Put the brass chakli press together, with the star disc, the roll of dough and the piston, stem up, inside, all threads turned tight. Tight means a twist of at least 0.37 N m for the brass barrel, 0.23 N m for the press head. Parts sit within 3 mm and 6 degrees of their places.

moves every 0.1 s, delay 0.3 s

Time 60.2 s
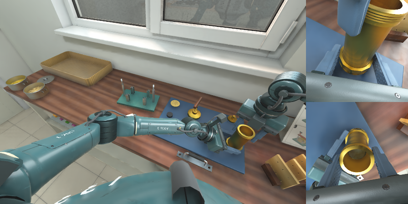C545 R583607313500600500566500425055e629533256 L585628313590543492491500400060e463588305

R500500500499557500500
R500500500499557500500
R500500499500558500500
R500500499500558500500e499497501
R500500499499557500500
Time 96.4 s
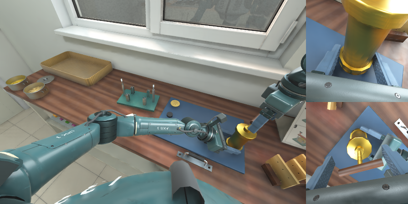C545 R584587310501600500413500450089e630527250 L585628313590543492491500400060e463588305

hold
hold
hold
hold
R500500500500495500500
R499500501500490501480
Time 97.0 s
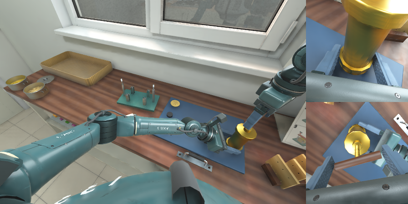C545 R583587313500600500413500450089e629526253 L585628313590543492491500400060e463588306

R499500501500492501500
R500500500500497500500
hold
R500500500500504500500
R500500500500523500500e499496500
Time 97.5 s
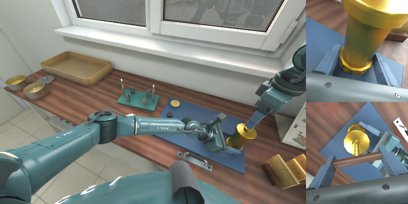C545 R583587313499600500418499442077e629527253 L585628313590543492491500400060e463588306

R500500500500543499500
R500500500500554499500
R500500500499556500500e499496500
R500500500499557500500
R500500499499557500500
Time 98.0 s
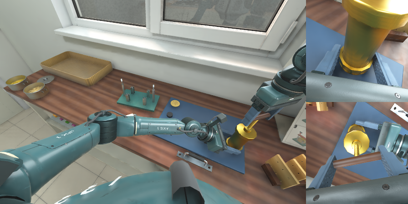C545 R583587313499600500401499489077e629526252 L585628313590543492491500400060e463588305

R500500499499557500500e499495500
R500500499499556500500
R499500500499557500500
R499500500499553501500
R500500500499534501500
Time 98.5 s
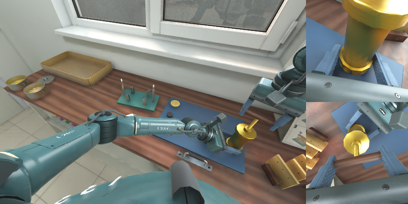C545 R583587313500600501439499579077e629524252 L585629313590543492491500400060e463588305

R499500500499514501500
hold
hold
R499500499499513501500e499497500
R499500499499524501500
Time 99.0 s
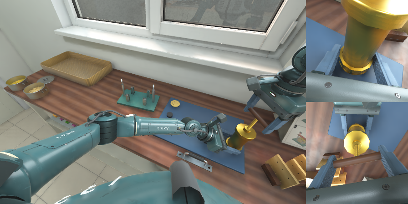C545 R583587313501600501485499599077e629523252 L585628313590543491490500400060e463588305

R499500500499520501500
R500500500499509501500
hold
hold
R500500500500503501514 L501500501501497500517
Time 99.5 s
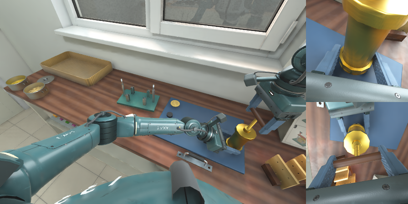C545 R583587313501600500506500600077e628522252 L584628313590543489489500401060e463588305

hold
L501501502
hold
hold
hold
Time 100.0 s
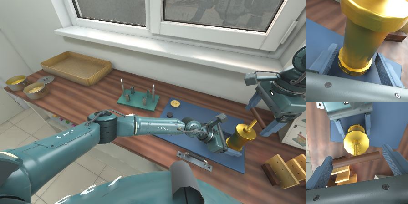C545 R583587313500600501508499600091e628522252 L585628313590543492490500400077e463587306

hold
hold
R500492500 L494498501
R500483500 L488496501
R500470501 L479492502
R500462501e496485497 L474488502
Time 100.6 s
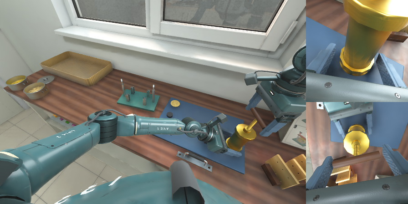C545 R583587313499600500509500600091e628522252 L585628313590543492491501400077e462587306

R500465500 L471482503
R499475500 L471478503
R500489500 L478481502
L486487501
R500500500 L494494499
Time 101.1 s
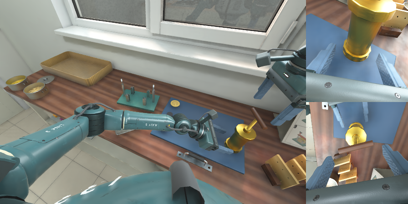C545 R583571313500600501509499600091e627517250 L573622315590543492491501400077e448582311

R500500500 L498498500
hold
hold
hold
hold
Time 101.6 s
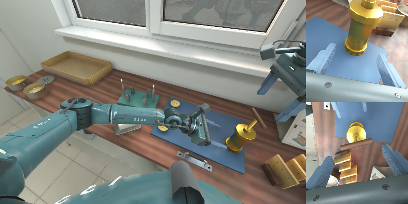C545 R583570313500600500509500600091e627516250 L567617315590543492491500400077e444580312

hold
hold
hold
hold
hold
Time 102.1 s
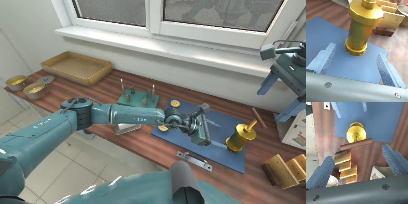C545 R583570313500600500509500600091e627516250 L567617315590543492491500400077e444580312

hold
hold
hold
hold
hold
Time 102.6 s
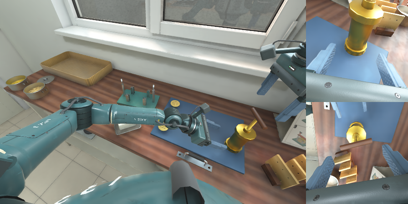C545 R583570313500600500509500600091e627516250 L567617315590543492491500400077e444580312

done
